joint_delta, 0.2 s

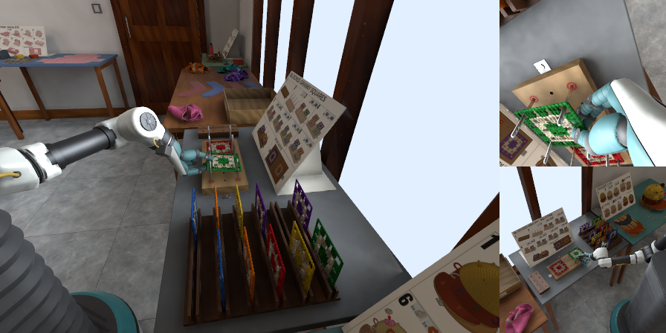R joints 6 5 80 -18 -54 -138, 506 -378 68, 81 -53 -25, -19 16 -97, 1, tips 15 39 124, 23 55 125, 6 55 125, -10 43 56, -22 41 51. Torso joints 444. Base. Camera -1 -700 445, 78 29 -56, 37 -93 3

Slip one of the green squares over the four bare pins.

R510512496558477477499t501513495i499493498m499494498r500500500l501500500 B500500500
